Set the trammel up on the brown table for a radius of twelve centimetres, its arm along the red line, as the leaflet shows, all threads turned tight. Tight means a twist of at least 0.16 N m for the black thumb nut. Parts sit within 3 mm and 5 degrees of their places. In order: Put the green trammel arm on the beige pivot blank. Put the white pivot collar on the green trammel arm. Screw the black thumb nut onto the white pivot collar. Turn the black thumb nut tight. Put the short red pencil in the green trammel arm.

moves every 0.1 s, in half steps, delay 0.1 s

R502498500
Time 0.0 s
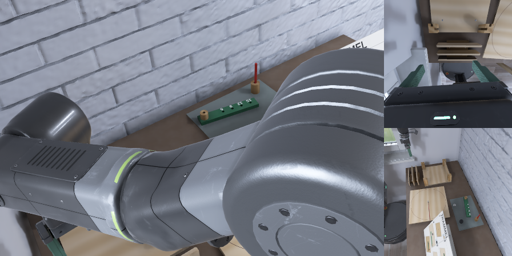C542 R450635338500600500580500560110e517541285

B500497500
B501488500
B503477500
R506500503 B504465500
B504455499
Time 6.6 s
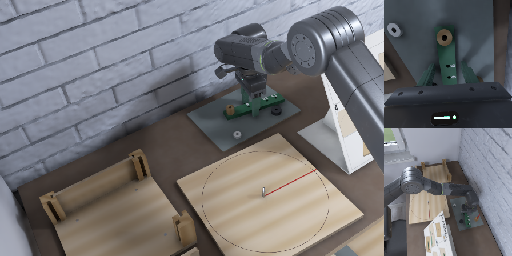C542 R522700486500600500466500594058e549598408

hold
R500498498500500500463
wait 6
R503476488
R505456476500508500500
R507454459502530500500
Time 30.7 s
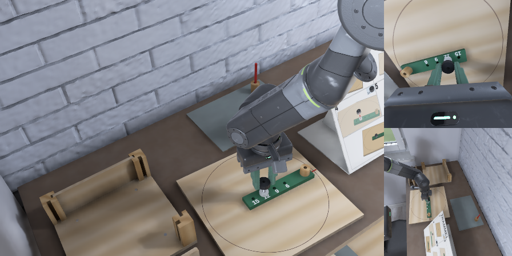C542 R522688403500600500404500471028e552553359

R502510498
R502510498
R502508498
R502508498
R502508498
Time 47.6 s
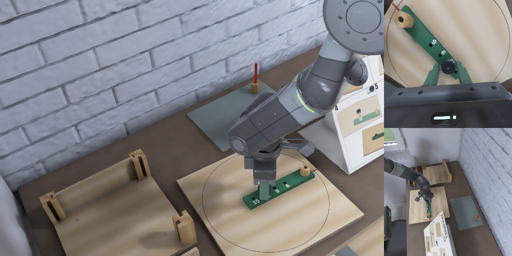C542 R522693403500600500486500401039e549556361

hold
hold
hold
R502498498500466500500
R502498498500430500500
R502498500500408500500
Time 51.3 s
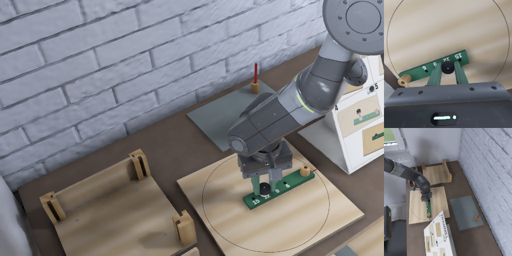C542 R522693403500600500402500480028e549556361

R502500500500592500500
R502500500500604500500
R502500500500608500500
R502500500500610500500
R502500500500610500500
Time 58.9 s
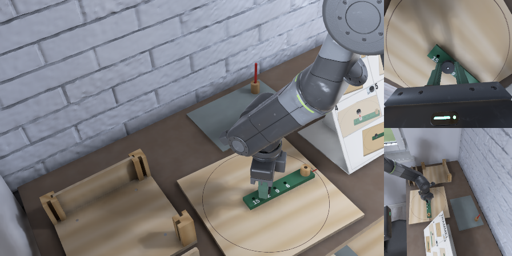C542 R522693403500600500537500593029e549556361

R500500500500618500500
R500500500500618500500
R500500500500618500500
R500500500500618500500
R502500500500620500500
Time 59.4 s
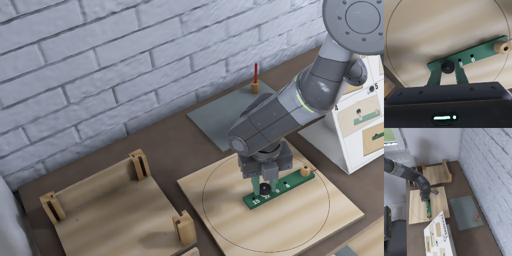C542 R522693403500600500598500519029e549556362

R502500500500620500500
R502500500500618500500
R502500500500614500500
R502500500500600500500
R502500498500582500500
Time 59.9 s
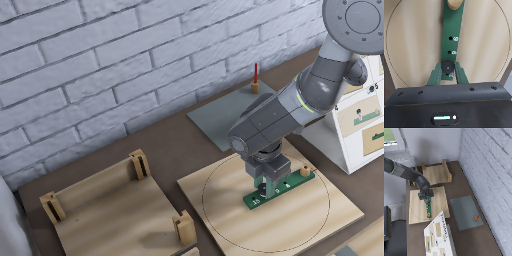C542 R522693403500600500561500421029e549556362

R502500498500568500500
R502500498500558500500
R502500498500550500500
R502498498500542500500
R502498498500530500500
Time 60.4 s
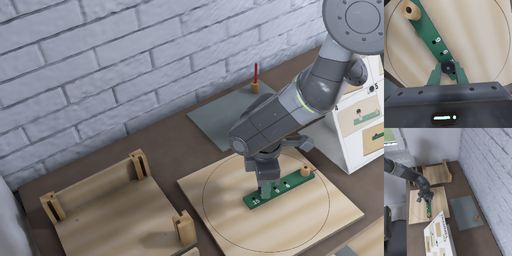C542 R522693403500600500500500400029e549556362

R500498498500520500510
R500498498500512500500
hold
hold
R502500500
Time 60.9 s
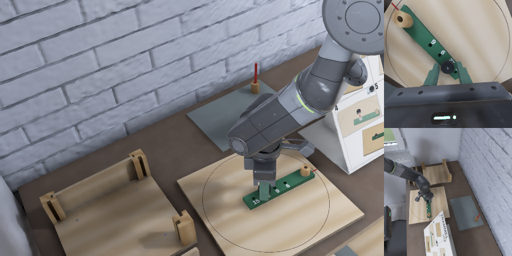C542 R522693403500600500486500401039e549556361

hold
hold
hold
R502498498500456500500
R502498498500412500500
R502498500500398500500
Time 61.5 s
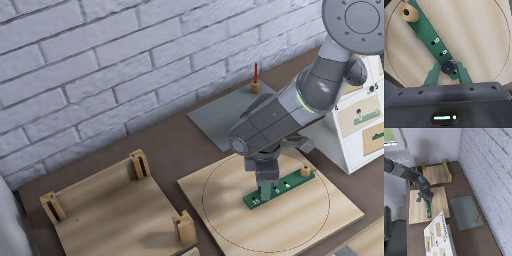C542 R522694403500600500499500400039e549556362

R502498500500404500461
R502498498500440500500
R500498498500478500500
hold
hold
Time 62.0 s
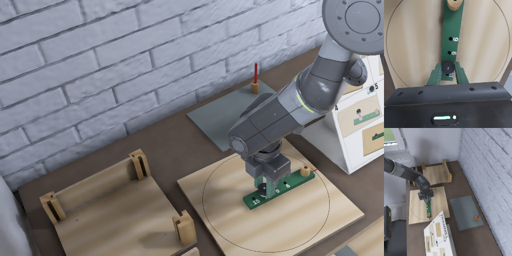C542 R523693403500600500561500420029e549556362

hold
R500500500500508500500
R500500500500544500500
R500500500500580502500
R500500500502576502500
R502498500502556500500
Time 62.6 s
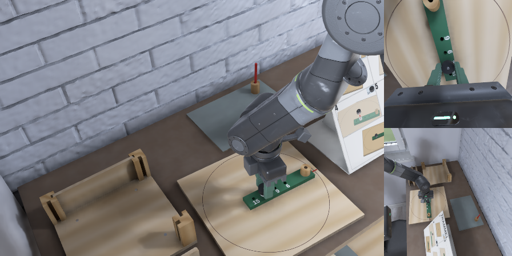C542 R522693403500600500534500406029e549556362

R502498500500542500500
R500498500500536500500
R500498500500530500500
R500500500500524500500
R502500500500518500500
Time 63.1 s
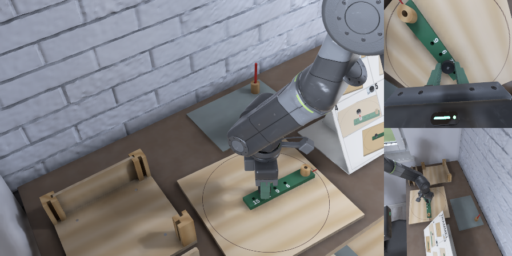C542 R522693403500600500494500400029e549556362

R502498500500512500510
hold
hold
hold
R502500498
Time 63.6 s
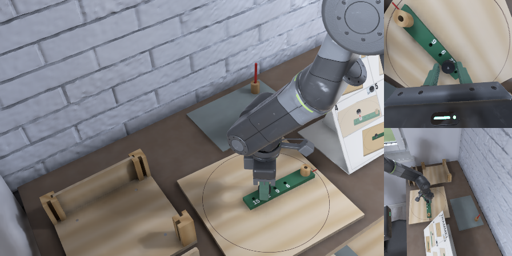C542 R522693403500600500487500401039e549556362

hold
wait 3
R502498498502458500500
R502498498502414500500
R502498498500398500500
R502498498498404500461
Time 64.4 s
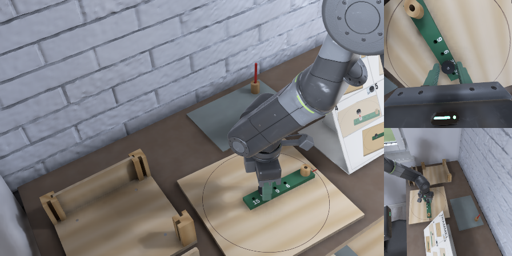C542 R522693403500600501518500402039e549556361

R502498498500440500500
R502500500500478500500
hold
hold
hold
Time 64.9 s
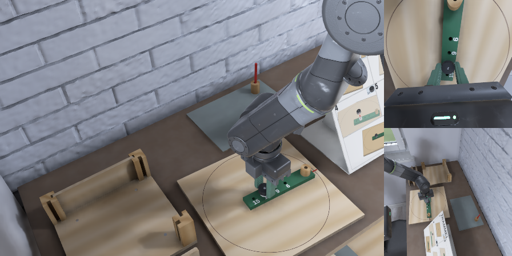C542 R523693403500600500560500420029e549556362

R500500498500508500500
R500500498500544500500
R500500498500580502500
R502500500500576502500
R502498500500554500500
R500498498500542500500
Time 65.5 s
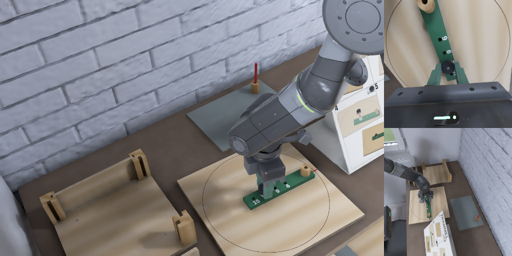C542 R523693403500600500522500402029e549556362

R500498498500534500500
R502498500500528500500
R502498498500524500500
R502498498500518500500
R502498498500512500510
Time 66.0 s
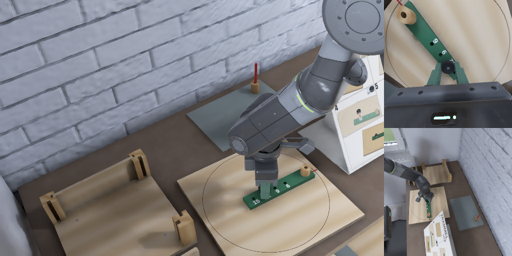C542 R522693403500600500492500400029e549556362

hold
hold
hold
hold
hold
R501478506
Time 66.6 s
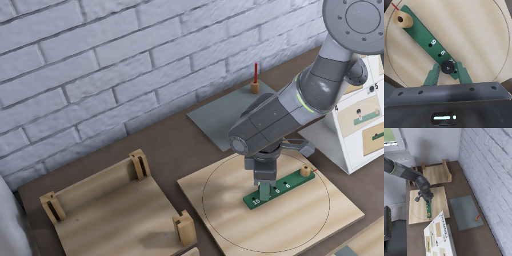C542 R523693403500600500486500401039e549556362

R502456518500498500489
R506450549500490498500
R508454582500478496500
R508458602501458494500
R509462608501442492500
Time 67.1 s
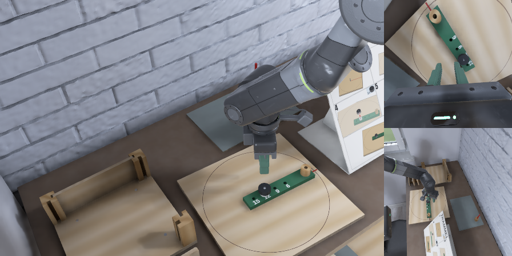C542 R523684413501600500495500400028e554554363

R510466612503436490500
R510470614505436491500
R508472614505434491500
R508472614507434491500
R508474616507434491500
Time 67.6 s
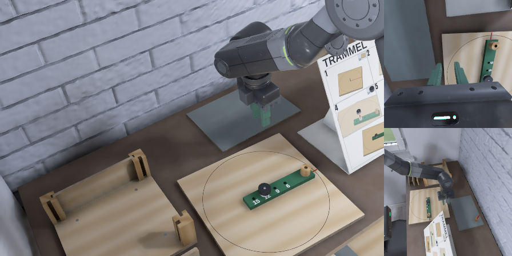C542 R525674447509599506556500417028e554561376

R508476616509434493500
R508480616509434495500
R506482616511434495500
R504484617511434495500
R504486617510436497500
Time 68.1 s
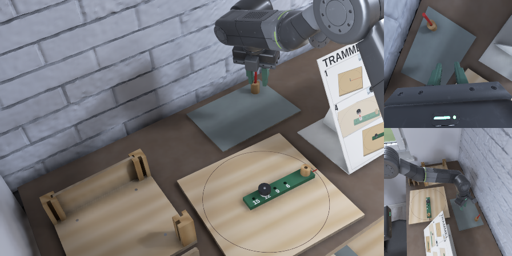C542 R527669480507598519594500466028e554571389

R504494615510446499500
R505502607508460501500
R502514581504478500500
R502522551
R501514522
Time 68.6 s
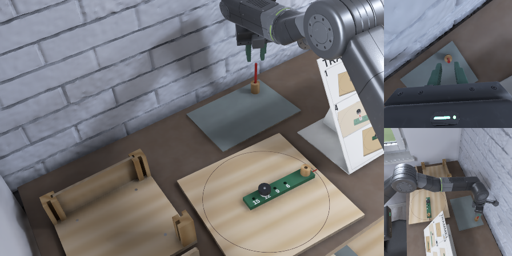C542 R528669506500597525600500502028e555588405

hold
hold
R499500496502500500500
R498500498
hold
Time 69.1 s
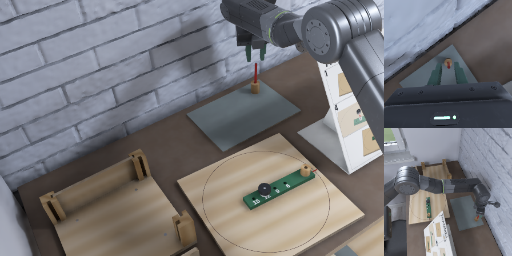C542 R528671509500597526600500502028e554592408

hold
hold
hold
R499496496
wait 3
R504520500500500502500
R506542501500500504500
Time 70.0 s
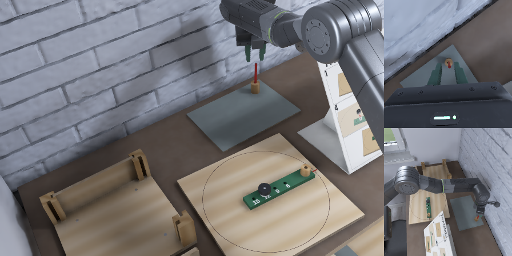C542 R528671509500597526600500502028e554592407

R504558500498500504500
R500562498
R498550498500500502500
R498532498
R500514498
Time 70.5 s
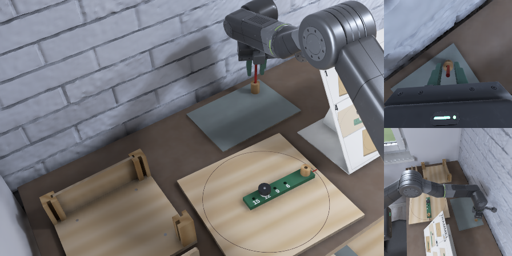C542 R528685509497597525600502502028e554597410

hold
hold
R500498498500500500472
hold
hold
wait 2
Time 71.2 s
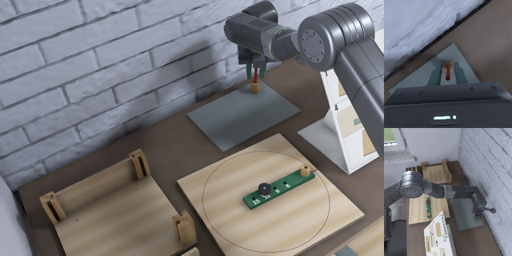C542 R528687509497597525600503502024e554598411

hold
hold
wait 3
R502474498
R502450496
R501436490
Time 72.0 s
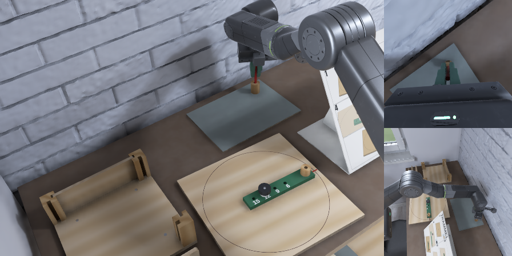C542 R528684509497597525600503502007e554597411

R497438477
R488450446
R483462411
R483472389
R488478382500500498500
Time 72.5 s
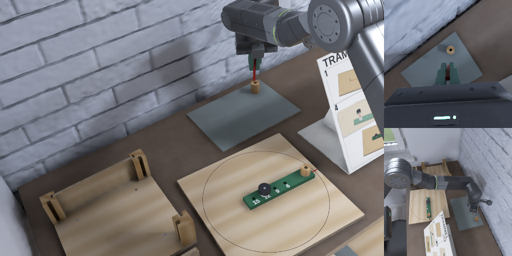C542 R526671495497597525600503503007e555582401

R497484379
R503488377
R513492379498500498500
R523494380
R533498381
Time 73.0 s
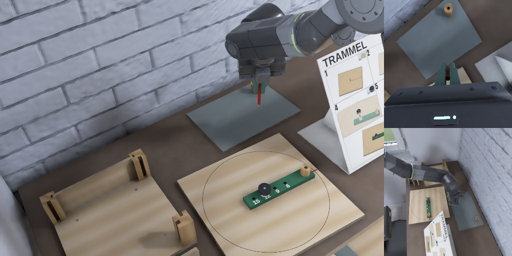C542 R527668462498597525600501503007e558561379

R540500384500500498500
R548504389
R554508392
R563514397
R564520405
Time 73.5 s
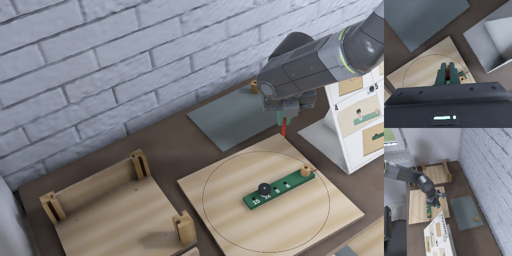C542 R539669432499597526600500503007e567548360

R551528430
R536532456
R519522480
hold
R500500498
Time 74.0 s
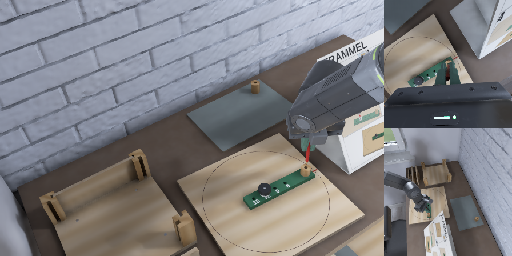C542 R549676418499597526600500503007e572545354

hold
hold
R500502500
R500508500
R500510500
R500508500
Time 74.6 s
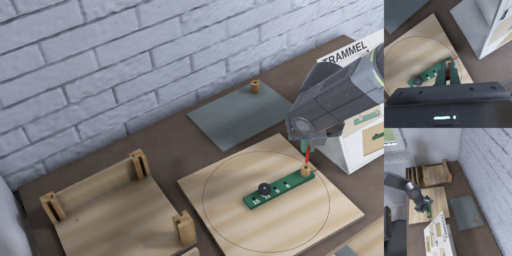C542 R549677418499597525600500503007e571545355

R500508500
R500510498
R500510498
R502508498
R502508500
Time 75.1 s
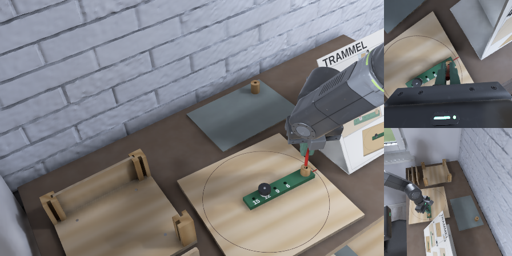C542 R549680418499597525600500503007e569546357

R500508500
R500510498
R500510498
R502510498
R502508498
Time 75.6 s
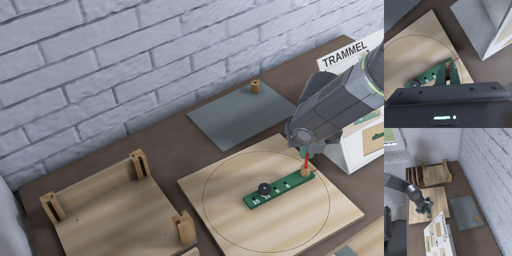C542 R549682418499597525600500503007e568547359

R500508498
R500508500
R500510500
R500508498
R500506498
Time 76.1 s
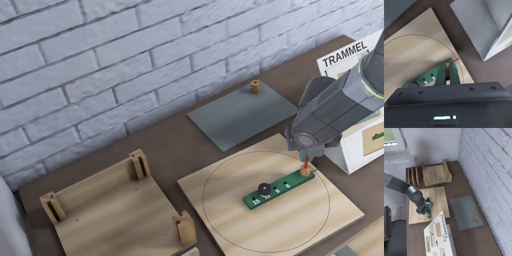C542 R549685418499597525600500503007e566549361

R502504498
hold
hold
R500500500
hold
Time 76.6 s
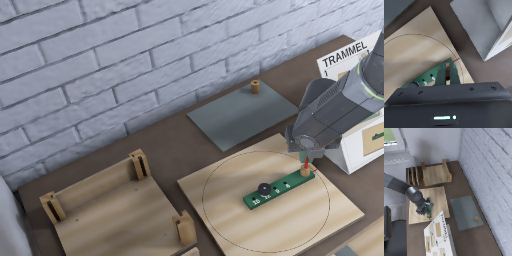C542 R549686418499597526600501503007e565549362

R500500500500500500529
hold
hold
hold
hold
hold
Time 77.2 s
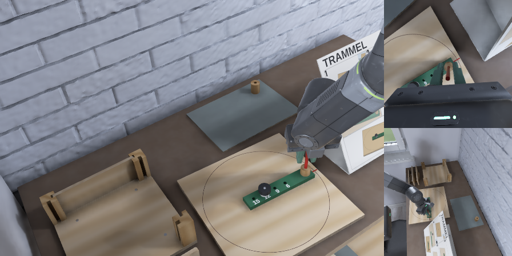C542 R549686418499597525600500503021e565549362

hold
hold
R502486498
R502462498
R500434498
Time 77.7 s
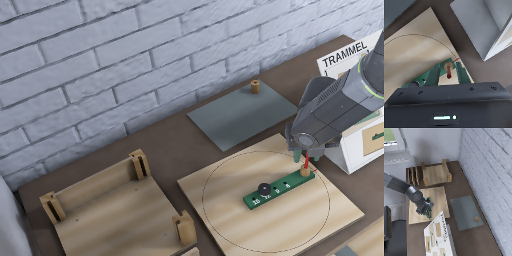C542 R549685419499597525600500503036e566549361

R500412498
R505406489
R516412472
R523428461
R523450459
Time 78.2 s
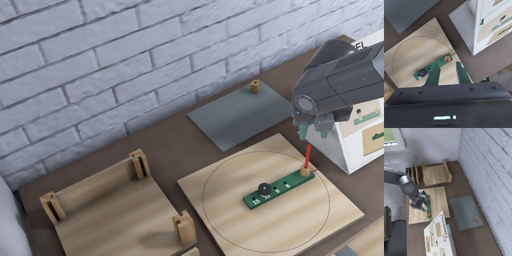C542 R551661415499597526600501503036e580540344

R516472470500500498500
R508490487
hold
hold
hold
